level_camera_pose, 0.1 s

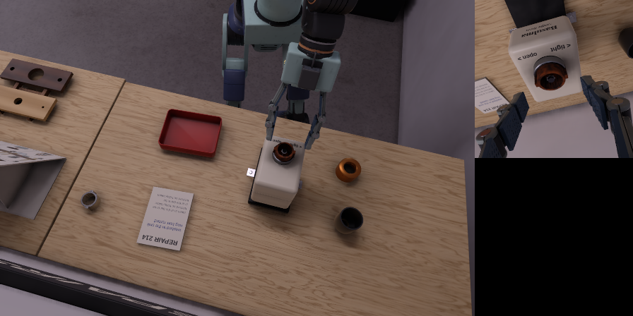R 130 598 334, -12 88 -46, 97 0 -24, 72. Base. Camera 820, 2 91 42, 100 -3 0
R532649333488588454597500476072 B500500500

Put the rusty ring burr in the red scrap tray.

R532652332489588454597500477061
